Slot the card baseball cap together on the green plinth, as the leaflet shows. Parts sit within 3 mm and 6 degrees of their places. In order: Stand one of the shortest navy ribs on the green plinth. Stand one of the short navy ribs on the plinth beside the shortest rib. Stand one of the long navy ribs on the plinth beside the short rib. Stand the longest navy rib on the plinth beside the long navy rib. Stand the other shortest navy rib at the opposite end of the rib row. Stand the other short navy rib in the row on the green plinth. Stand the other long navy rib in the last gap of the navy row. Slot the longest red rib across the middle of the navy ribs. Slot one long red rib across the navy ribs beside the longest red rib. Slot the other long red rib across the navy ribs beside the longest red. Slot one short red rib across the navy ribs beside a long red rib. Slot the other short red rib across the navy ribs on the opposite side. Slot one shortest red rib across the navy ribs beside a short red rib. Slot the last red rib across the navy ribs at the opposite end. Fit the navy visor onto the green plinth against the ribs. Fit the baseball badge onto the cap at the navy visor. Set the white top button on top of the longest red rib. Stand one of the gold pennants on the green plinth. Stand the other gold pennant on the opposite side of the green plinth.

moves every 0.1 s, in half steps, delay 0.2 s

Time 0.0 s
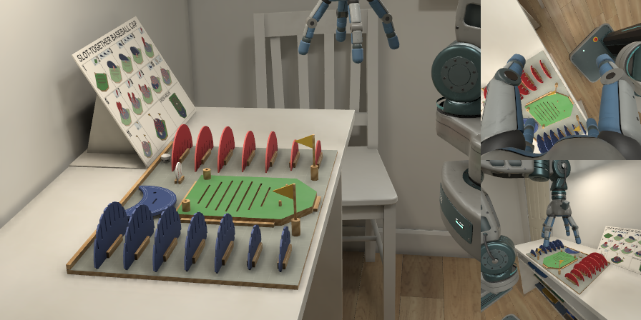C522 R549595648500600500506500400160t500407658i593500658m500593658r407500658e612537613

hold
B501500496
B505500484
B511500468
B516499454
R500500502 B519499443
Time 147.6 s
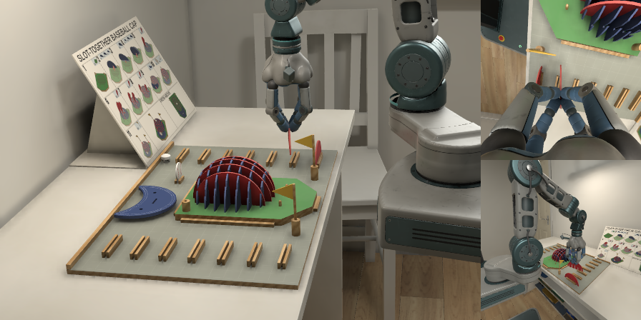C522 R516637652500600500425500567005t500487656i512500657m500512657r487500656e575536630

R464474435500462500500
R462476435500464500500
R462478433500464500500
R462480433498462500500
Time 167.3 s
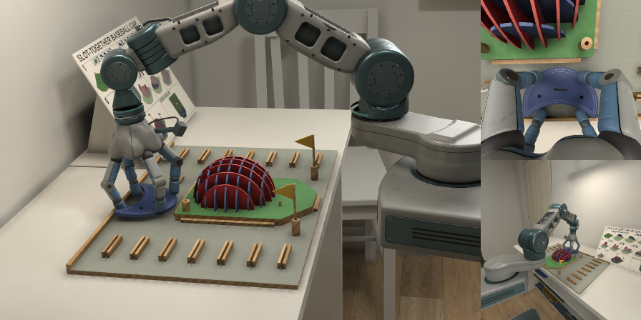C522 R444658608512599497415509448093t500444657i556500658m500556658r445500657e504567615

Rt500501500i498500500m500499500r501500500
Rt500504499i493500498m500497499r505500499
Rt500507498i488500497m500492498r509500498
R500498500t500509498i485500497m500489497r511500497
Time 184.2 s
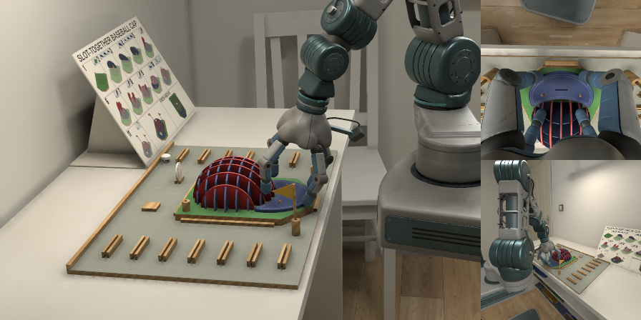C522 R515652604474596505419481444093t500444657i556500657m500556657r444500657e578538622

hold
hold
R502496498
R504490498r499500501
R506484499
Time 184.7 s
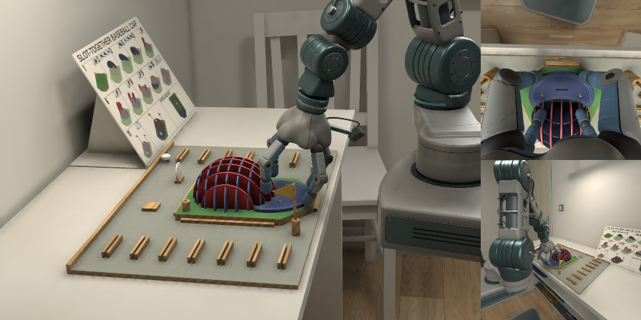C522 R515652604474596505420481443093t500444657i556500657m500556657r445500657e578538622

R506480499t500506500i494500500m500494500r506500500
R504476500498508500500t500512500i488500500m500488500r512500500
R500468500498516500500t500512500i488500500m500488500r512500499
R500452500498522500500t500512500i488500500m500488500r512500500
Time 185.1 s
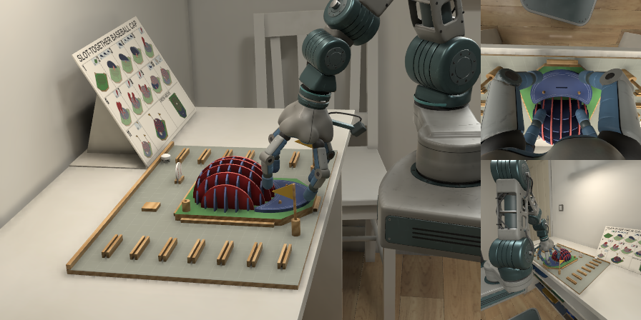C522 R516649604474596505419481444087t500447657i554500657m500554657r446500658e582537624

R500436498498528500500t500511500i488500500m500488500r512500500
R500422498498530500500t500511500i488500500m500488500r512500500e523494530
R498414498496530498500t500511500i488500500m500488500r512500500e515496537
R494422502496530498500t500511500i488500500m500488500r512500500e507500530
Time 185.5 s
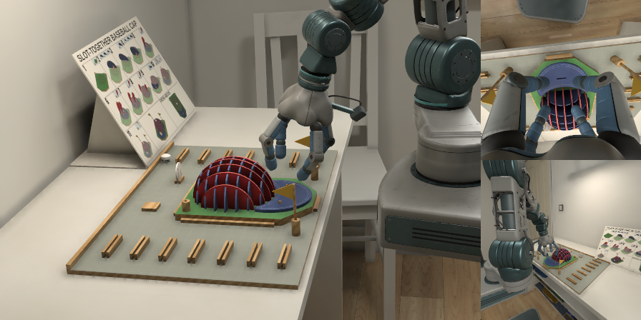C522 R516637604475596508411480460057t500463657i539500657m500539657r461500658e587536628

R490434505498530498500t500511500i488500500m500488500r512500500
R475444514498530498500t500503500i497500500m500497500r503500500
R456452526496530498500t500504499i494500498m500494498r506500498
R437458537496530498500t500504500i495500500m500495500r505500500
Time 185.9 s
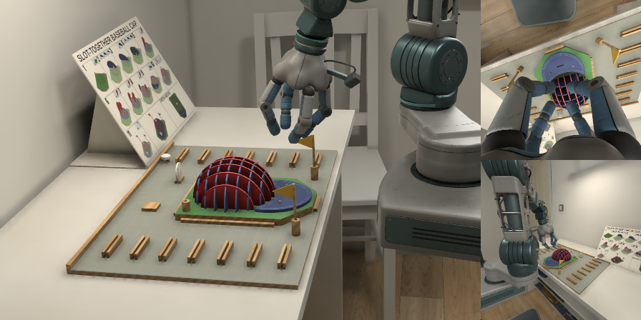C522 R515621605478597510404480481030t500476657i525500658m500525658r475500658e588536632

R422464549498530498500t500502500i496500499m500496499r504500499
R412472554498530498500t500504498i493500497m500493497r507500497
R410476554498530498500t500501500i499500500m500499500r501500500
R410482554496530498500t500503499i496500499m500496499r504500499
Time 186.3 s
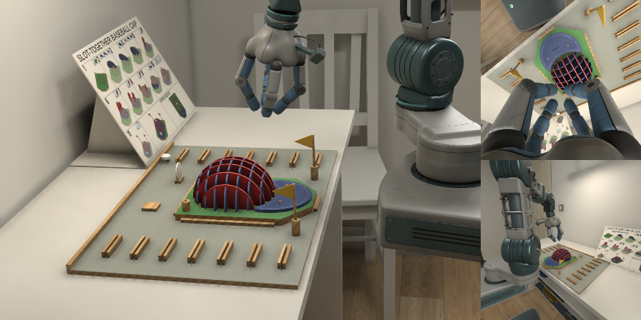C522 R501612614482598512402481504022t500479657i521500657m500521657r479500657e577536627

R410486554496528498500t500505498i493500497m500493497r507500497
R410490556496528498500t500499501i501500501m500501501r499500501
R410494554496530500500t500501500i499500500m500498500r502500500
R412502552496530500500t500497501i504500502m500504502r496500502
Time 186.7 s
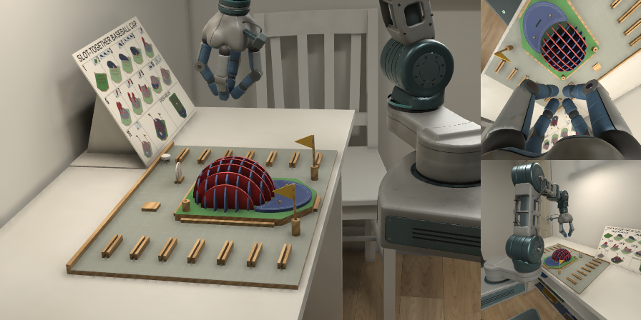C522 R481608625487599511405485526012t500483655i515500654m500515654r485500654e557539624

R420512549496530498500t500502499i497500499m500497499r503500499
R433524540496528498500t500499501i501500501m500501501r499500501e416536505
R450534530496528498500t500503499i496500498m500496498r504500498e439540511
R471546518496530498500t500505498i493500497m500492497r508500497
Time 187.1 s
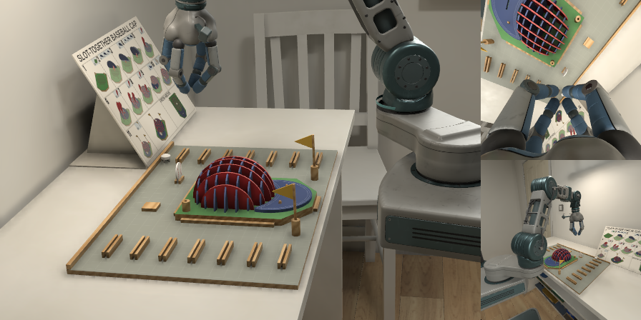C522 R463609636492599510413488547014t500482656i516500655m500516655r484500655e537546625

R487560509494530499500t500498501i504500502m500504502r496500502
R494580502494528499500i506500503
R498592502494528499500
R500592500492528499500
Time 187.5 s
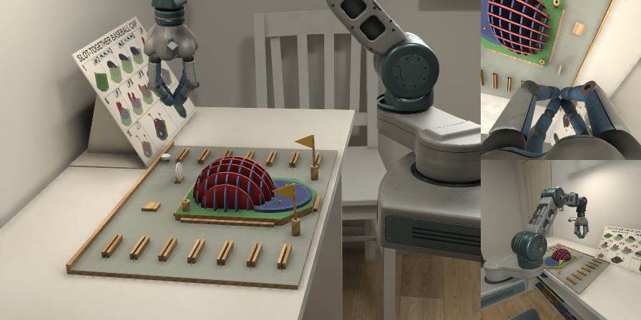C522 R458621639496600507425493566012t500483656i515500655m500514655r486500655e531554628

R502584498490528499500
R502570500492524499500
R500556500494518499500
R500538498496510500500
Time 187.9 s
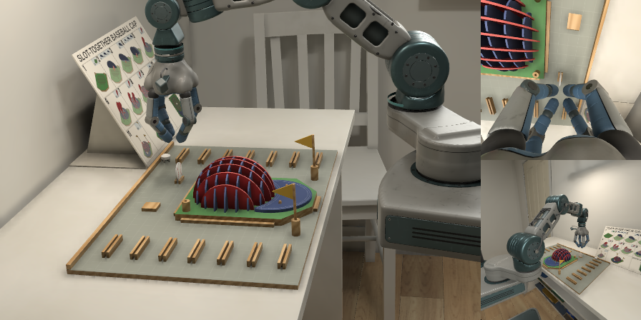C522 R458640639500600502440498580019t500481657i519500657m500519657r481500657e528561632

R502524500
R502512500
hold
hold
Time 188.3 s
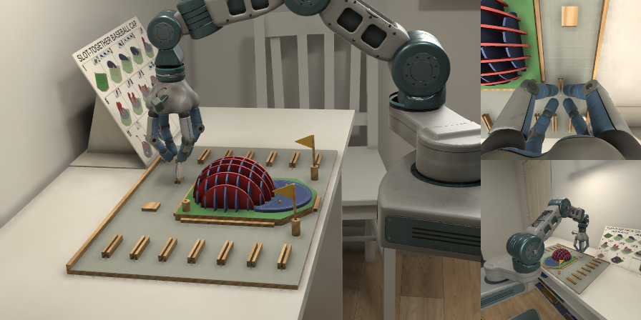C522 R458647639500600500446500584019t500481657i519500657m500519657r481500657e527563633

hold
R498506500
R498512500
R500514500
R502516500
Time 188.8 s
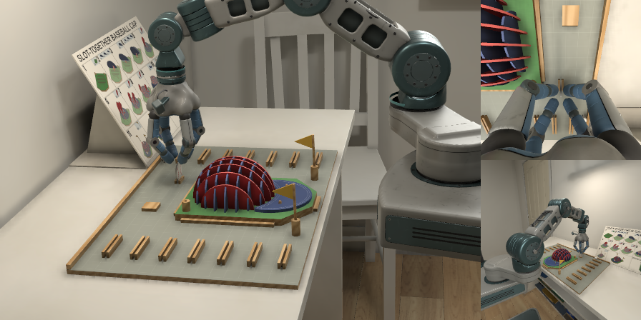C522 R457648639500600500446500584019t500481657i519500657m500519657r481500657e527564633

R502516500
R500514500
R500508500
hold
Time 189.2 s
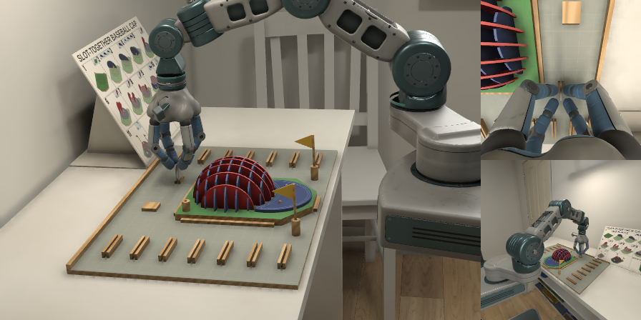C522 R458652639500600500446500584019t500481657i519500657m500519657r481500657e526565634

hold
Rt500504500i496500500m500495500r505500500
hold
Rt500504500i495500500m500495500r505500500
Rt500504500i495500500m500495500r505500500
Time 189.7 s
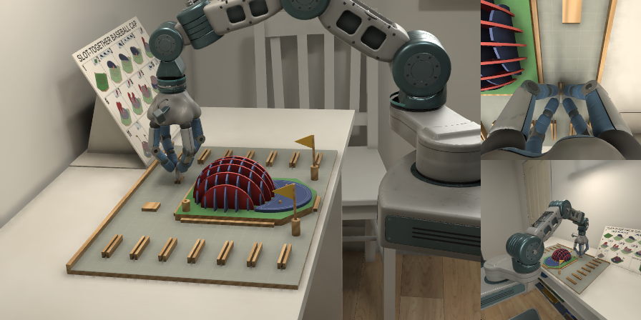C522 R458652639500600500446500584014t500483657i517500657m500516658r484500658e526565634

Rt500504500i495500500m500495500r505500500
Rt500502500i498500500m500500499r501500500
Rt500503498i494500497m500493496r507500496
Rt500508495i487500492m500486491r514500491
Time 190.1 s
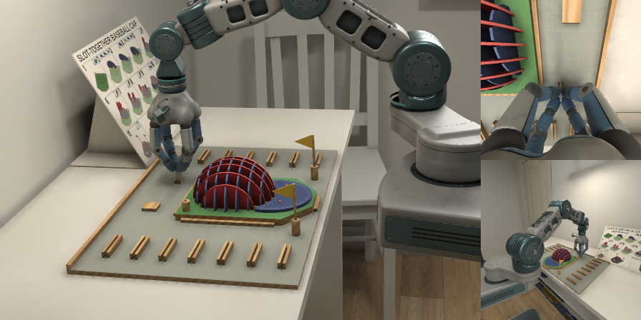C522 R458652639500600500446500584008t500486658i514500658m500514658r486500659e526565634

Rt500511493i482500489m500481489r519500488
R500490500i484500490r517500490
R500478500
R502462498t500508496m500484491
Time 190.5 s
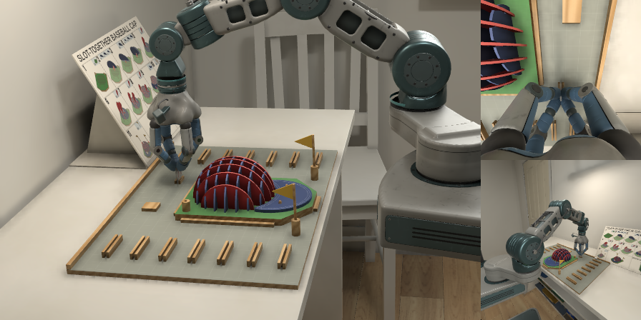C522 R458652639500600500446500584004t500488656i512500656m500512656r489500657e526564634

R506450496e512484497
R517436489e524476494
R531430481502500498500e539470489
R550434470
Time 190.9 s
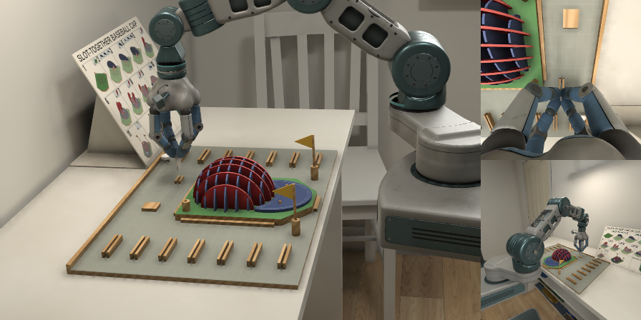C522 R459641638500600500446500584004t500488656i511500656m500512656r489500657e530560633

R565444458502500498500
R578460449
R585472443504500498500
R589484442
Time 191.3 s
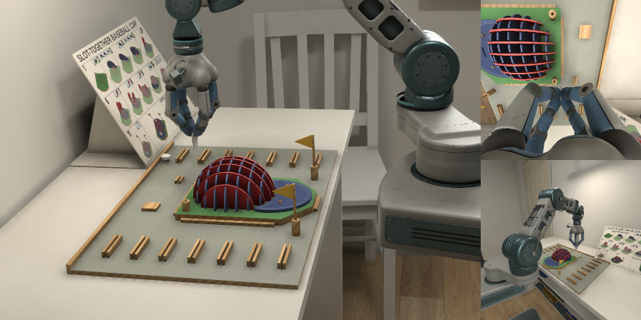C522 R472629630500600502446498584004t500488656i511500656m500512656r489500657e543551629

R591494440502500498500
R593502440502500498500
R591510440502500498500
R587522442502500498500
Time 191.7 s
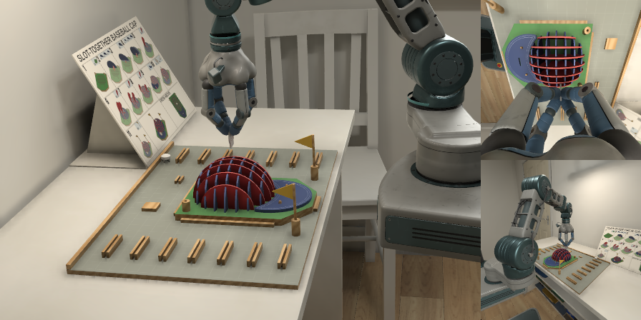C522 R492627618500600504446496584004t500488656i511500656m500512656r489500657e561543625

R584532447502500498500e555492485
R571542456e539498485
R553552465e517498489
R532556479500500498500e496498494
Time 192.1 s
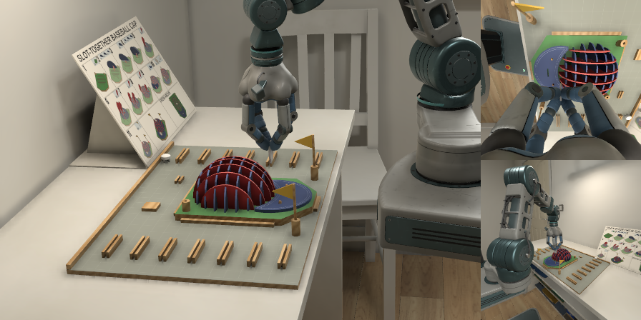C522 R510634606501600506446495584004t500488656i511500656m500512656r489500657e573541622

R517552489
R506538496
R502524498500500500500
R500512500
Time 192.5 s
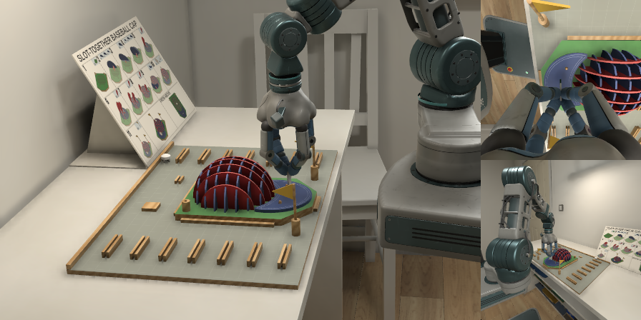C522 R515644603502600507445495584004t500488656i511500656m500512656r489500657e571541620

R500504500
hold
hold
hold
hold
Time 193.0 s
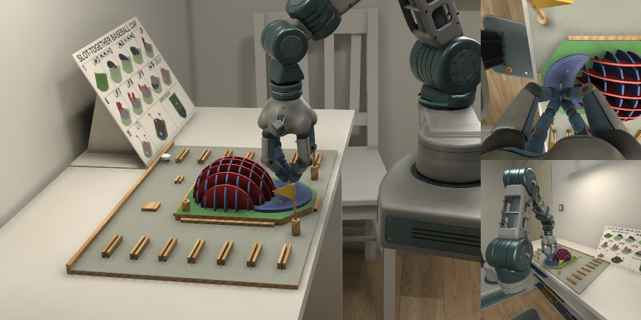C522 R515646603502600507446495584004t500488656i511500656m500512656r489500657e570541620

hold
R498502500
R498504502
hold
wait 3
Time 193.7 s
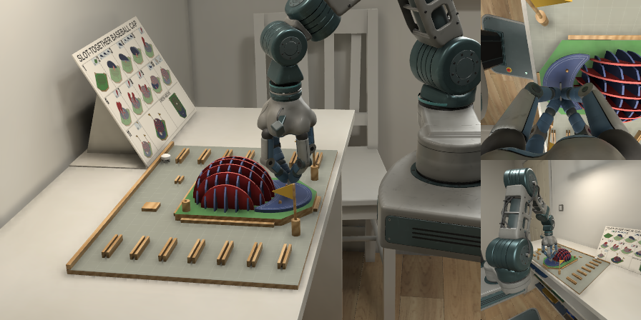C522 R515647604502600507446495584004t500488656i511500656m500512656r489500657e570542620

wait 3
R500502500
R500506500
R500506500
R500504500
R502504502500502500500
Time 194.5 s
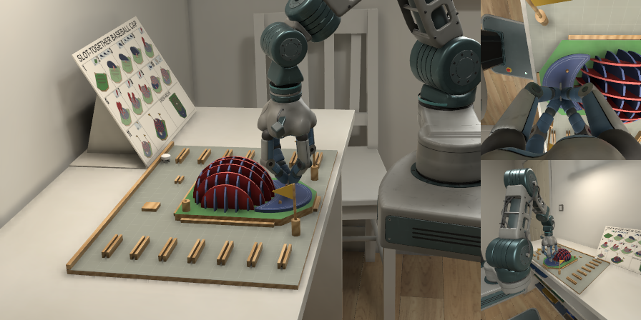C522 R515647604502600507446495584004t500488656i511500656m500512656r489500657e570542620

hold
R500502502498502500500
R500502500
R500502502496500502500
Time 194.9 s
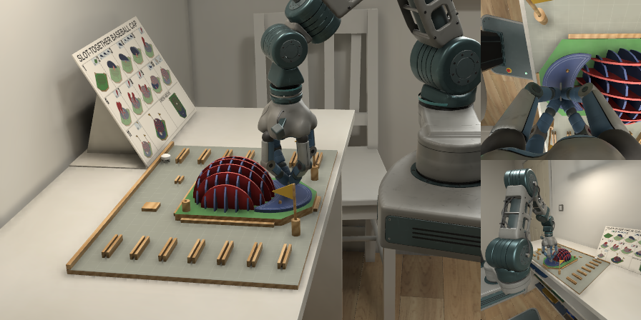C522 R515648604502600506447496584004t500488656i511500656m500511656r489500656e570542620

R502504502494500502500
R502502504492500503500
R500502504492500501500
hold
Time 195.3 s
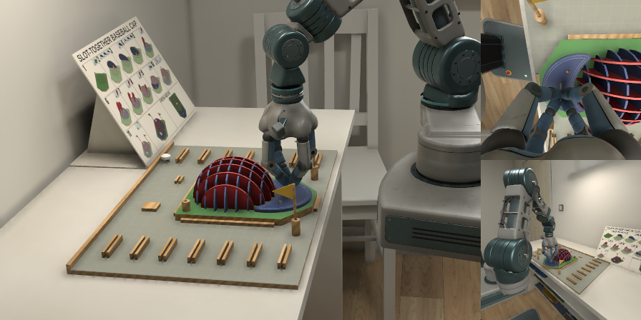C522 R515649604500600502447498585004t500488656i511500656m500511656r489500656e571542621

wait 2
Rt500506497i489501494m500488494r513501493
Rt500502499i496500498m500496498r504500498
Rt500499500i501500500m500501500r499500500
Rt500497500i503500500m500503500r497500500
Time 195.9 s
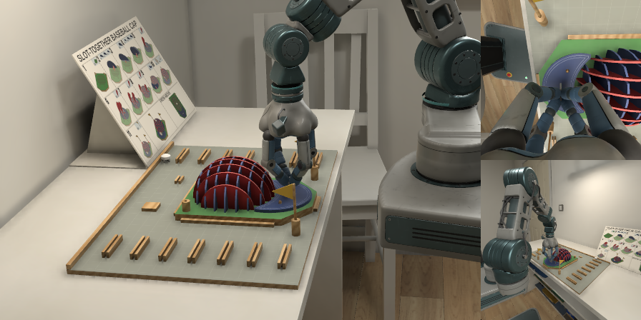C522 R515649604500600500447500585005t500488656i512500656m500512657r488500657e571542622

Rt500496500i504500500m500504500r496500500
hold
hold
Ri502500500m500502500r498500500
Rt500499500i502500500m500502500r497500500
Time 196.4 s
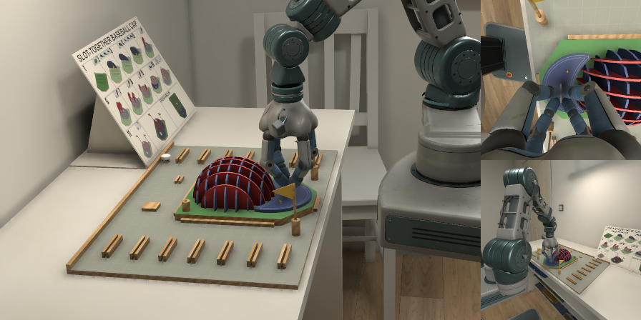C522 R515649604500600500447500585014t500483656i516500657m500516657r484500657e571542622

Rt500498501i502500501m500502500
Rt500498501i502500501
Rm500501501
hold
R500498500i501500500
R500496500t500499500
R500494500
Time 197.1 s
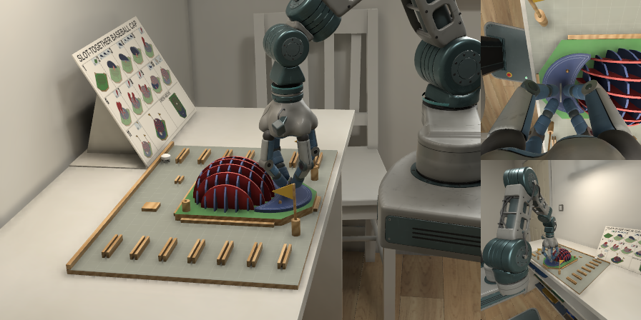C522 R515649604500600500447500585019t500481657i519500657m500519658r481500657e571542622

R500492500
R500492500
R500490500
R500488500t500494500i506500500m500507499r493500500
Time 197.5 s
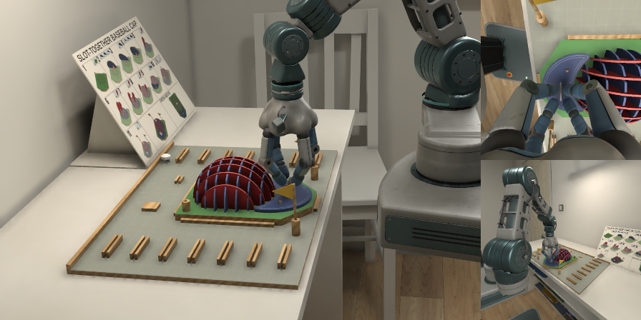C522 R515647604500600500447500585020t500480657i519500657m500519658r481500657e572541622

R500484500504492500500t500488500i513500500m500513499r487500500
R498478502506482499500m500512500
R491468507508472499500
R483460515512468499500i503500500
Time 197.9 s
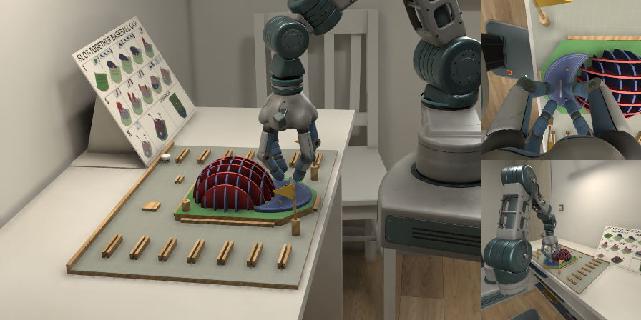C522 R515644605500600503441498581039t500470657i529500657m500529657r471500657e573540622

R472462526512466499500
R461466535512466499500
R448476549512466501500
R438484555512466501500
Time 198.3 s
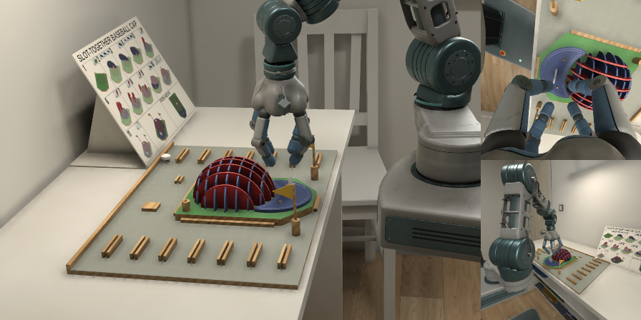C522 R509636610499599510423492564044t500468657i532500657m500532658r468500657e572539623

R435494560512466503500
R435500562514466505500
R435504564514466505500
R435508564512466505500
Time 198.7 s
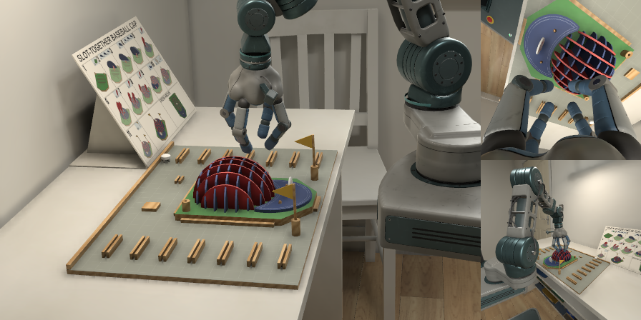C522 R495634623494598518410487541044t500468657i532500657m500532658r468500657e564541623

R435512564511466507500
R435514562511466509500e471520510
R435514562511464509500
R437516563511464509500
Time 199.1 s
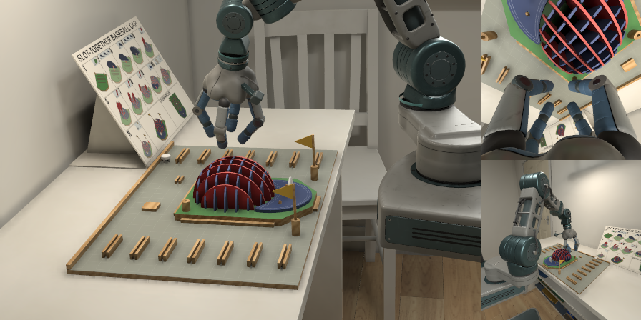C522 R481636636485596523403481516044t500468657i532500657m500532658r468500657e556544625

R435516562509466509500
R435518562509466511500
R435520562507466511500
R437520562507466511500
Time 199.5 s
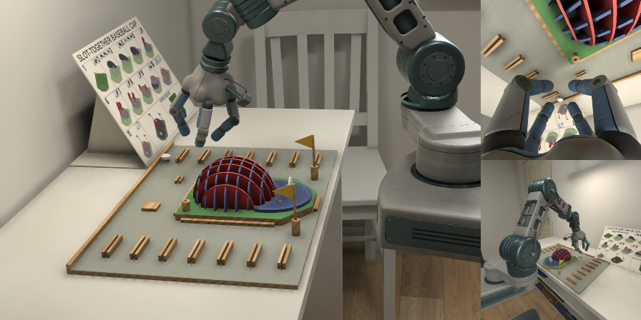C522 R467639650473593524404475489044t500468657i532500657m500532658r468500657e549548629

R439522559507464511500
R443524557505464512500
R448524553503466514500
R456524544503468514500e489538541
